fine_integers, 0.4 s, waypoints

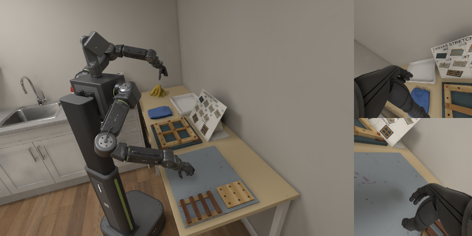R 47 -530 904, 0 1 -100, 82 -57 0, 40, tips 13 13 104, 20 65 106, 5 66 105, -8 34 55, -18 33 50. L 550 -92 1277, 0 0 -100, -100 0 0, 81, tips 13 10 103, 18 -89 104, 3 -90 105, -11 -90 102, -24 -88 86. Base. Camera -592 -925 1682, 73 48 -48, 50 -86 -8
4747,-53042,90351,-27741,-14593,-141,4006,1264,1304,10436,1991,6539,10570,536,6600,10540,-803,3380,5539,-1764,3274,5011,54965,-9151,127669,22223,-22201,-59,8060,1266,1034,10330,1774,-8907,10424,333,-8957,10524,-1054,-9008,10211,-2366,-8790,8573,0,0,0

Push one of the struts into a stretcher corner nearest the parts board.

-10106,-60457,88630,-28818,-12563,-16,3987,1271,1311,10437,1988,6545,10568,540,6605,10537,-804,3382,5538,-1746,3275,5025,54932,-9133,127702,22218,-22196,-51,8060,1266,1034,10330,1774,-8907,10424,333,-8957,10524,-1054,-9008,10211,-2366,-8790,8572,-7,-7,2
